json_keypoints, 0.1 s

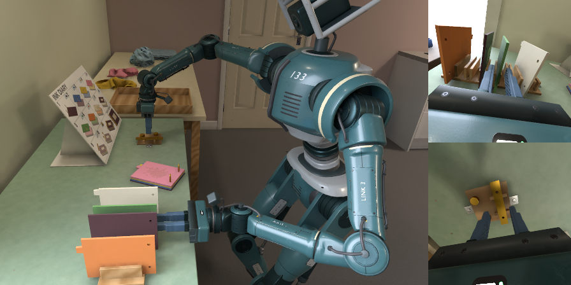R 492 -402 63, 1 0 -100, 15 99 0, 40. L 515 179 64, 99 -14 0, -14 -99 0, 22. Base. Camera 572 801 604, -26 -86 -45, -96 26 5
{"right": {"points": [490.4, -402.5, 183.1, 487.3, -432.3, 63.0, 496.0, -372.5, 63.2]}, "left": {"points": [395.7, 195.3, 63.6, 511.6, 157.5, 63.9, 517.5, 199.5, 63.9]}, "base": [0.0, 0.0, 0.000]}

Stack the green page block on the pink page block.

{"right": {"points": [490.3, -402.6, 183.2, 487.1, -432.3, 63.1, 495.9, -372.5, 63.3]}, "left": {"points": [408.6, 193.0, 63.7, 524.4, 155.2, 63.9, 530.3, 197.2, 63.9]}}
